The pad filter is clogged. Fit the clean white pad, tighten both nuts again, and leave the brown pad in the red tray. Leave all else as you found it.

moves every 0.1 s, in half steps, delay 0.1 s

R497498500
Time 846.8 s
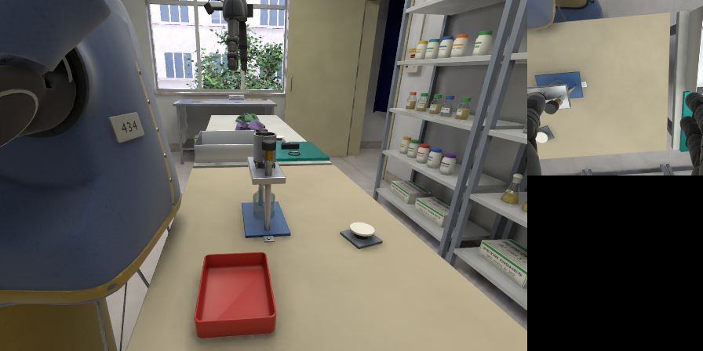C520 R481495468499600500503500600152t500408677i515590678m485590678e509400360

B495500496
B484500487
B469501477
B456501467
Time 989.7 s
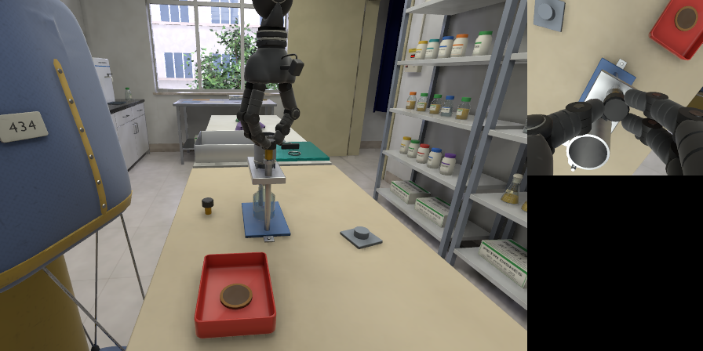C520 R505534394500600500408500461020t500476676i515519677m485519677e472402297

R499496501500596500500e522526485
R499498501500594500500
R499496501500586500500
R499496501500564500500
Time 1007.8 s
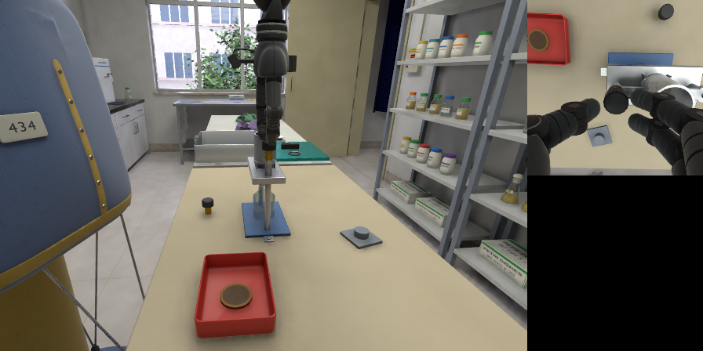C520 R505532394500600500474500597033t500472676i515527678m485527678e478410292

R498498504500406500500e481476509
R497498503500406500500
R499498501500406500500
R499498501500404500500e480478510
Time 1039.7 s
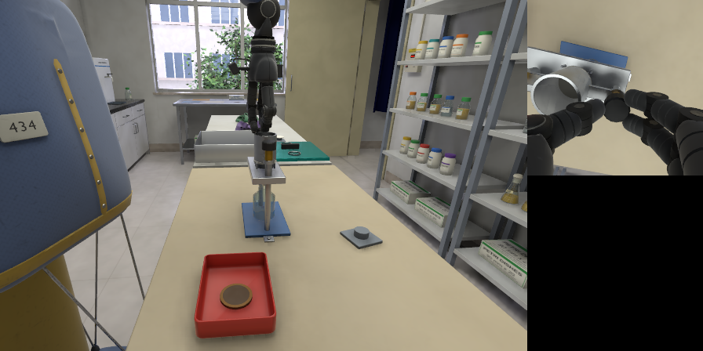C520 R500534428499600500490500599020t500477676i515519677m485520677e491424321

R501494504500598500500e517526498
R501494504501598499500
R503494503500572497500i500485494m500484494
R503494503500530500500
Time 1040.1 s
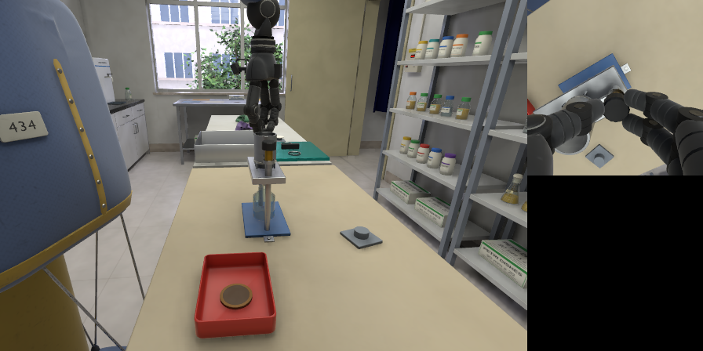C520 R500534428500600500558500582020t500477676i515519677m485519677e495429321

R503494503500506500500t500523490
Rm500485494
Rt500521492i500486495m500486495
R501490501t500510497i500493498m500493498e492488500
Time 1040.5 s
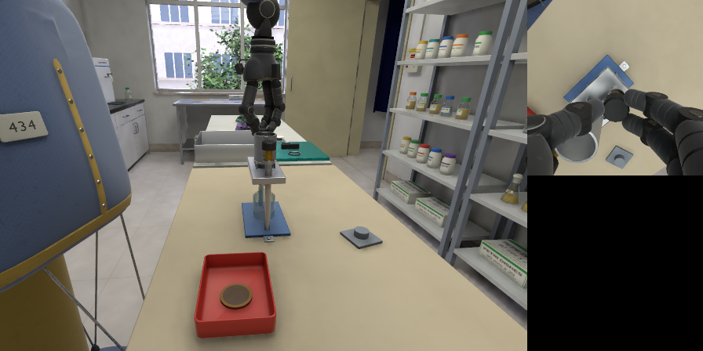C520 R500534428500600500564500577020t500477676i515519677m485519677e495430321

R501486501t500499500i500501500m500501500e484474501
R501480501499490499500t500499500i500502500m500501500e474458502
R501476501500476500500t500498499i500503499m500503499e479468500
R499486501500452500500t500497500i500504500m500504500e490486498
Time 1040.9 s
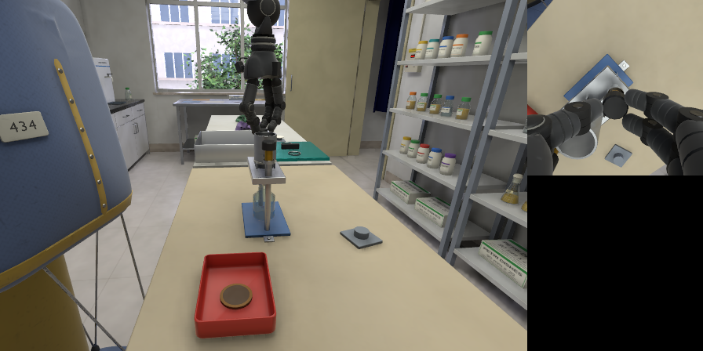C520 R501532428500600500560500580022t500475676i515520677m485520677e491423321

R499496501500424500500i500506500m500506500e490486498
R499498501500408500500i500505501m500505501
R496498501500404500500t500499500i500504501m500504501
R496498501500404500500t500499500e479470503
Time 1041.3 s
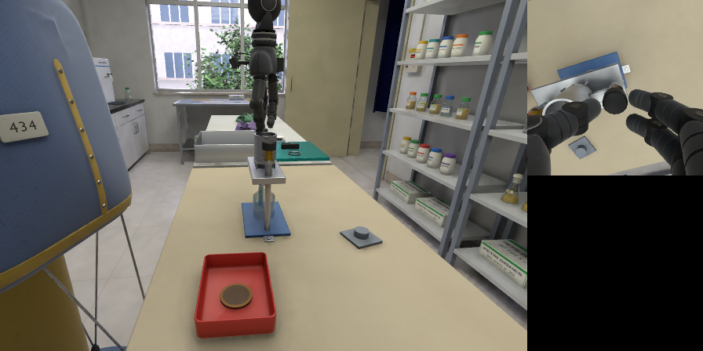C520 R501531428500600500505500600030t500472676i515526677m485525677e488419322

R499498501500404500500
R499498501500404500500i500501500
R499498501500404500500e476470506
R499498501500402500500
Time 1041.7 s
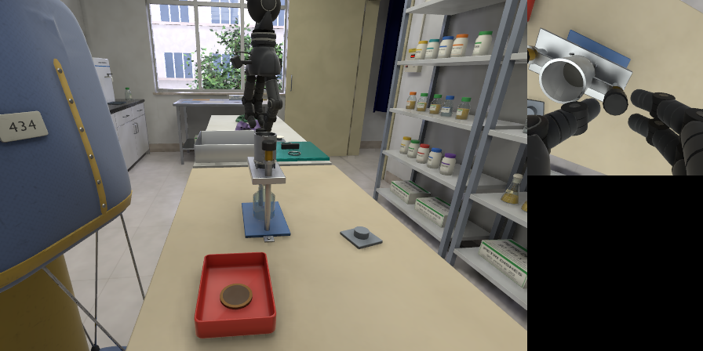C520 R501531428500600500437500577033t500472676i515527678m485527678e482412323

R497496500500400500500
R497498500500400500500e470468508
R499498501501400499500
R499498501500400500500
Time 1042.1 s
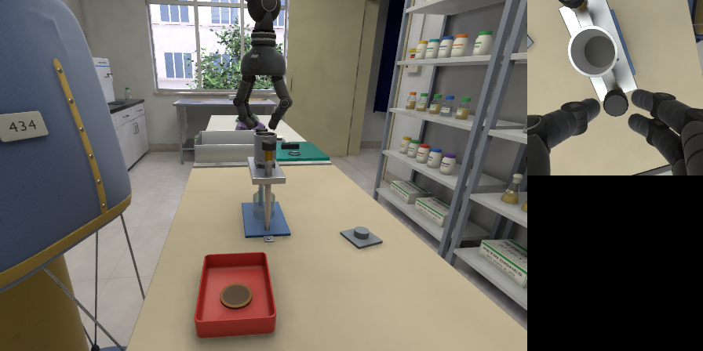C520 R501531428500600500401500512033t500471676i515527678m485527678e476405326

R499498501500400500500e468470513
R499498501500402500500
R497496500500402500500
R497498500500400500500e465470515
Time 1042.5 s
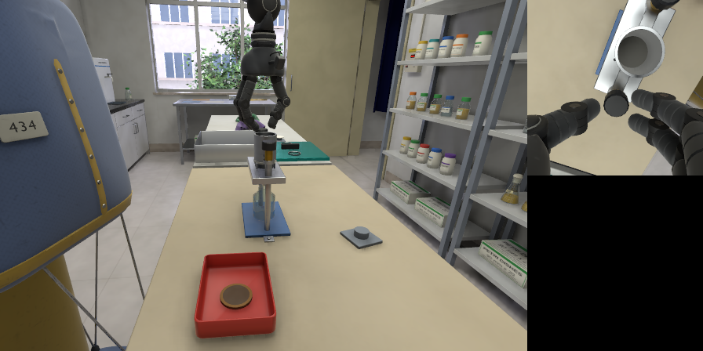C520 R501531428500600499420500440033t500471676i515527678m485527678e468398329

R499498501500400500500
R497498503500400500500
R499498501501400501500e464474519
R497498500501400501500
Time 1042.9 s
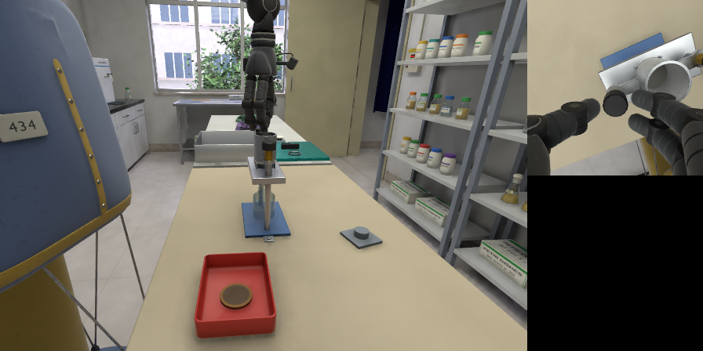C520 R500531428500600499484499401033t500471676i515527678m485527678e459391335

R497496500500400500500
R499498501500398500500
R499498501500396500500e460480528
R499498501500396500500
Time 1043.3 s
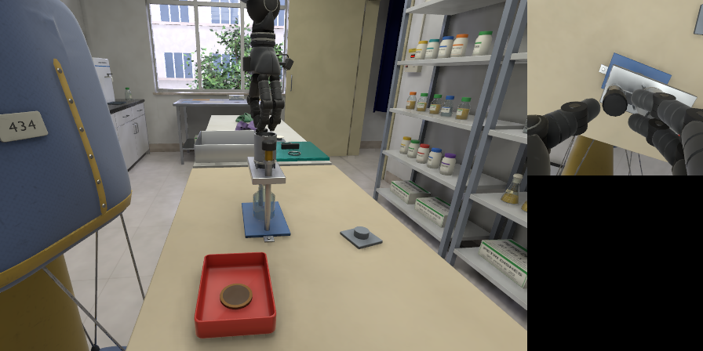C520 R501531428500600499558500419033t500471676i515527678m485527678e450386341

R497498500500400500500
R499498499501408501500
R497498500501418501500e490496509
R500498500500444500500e504502499
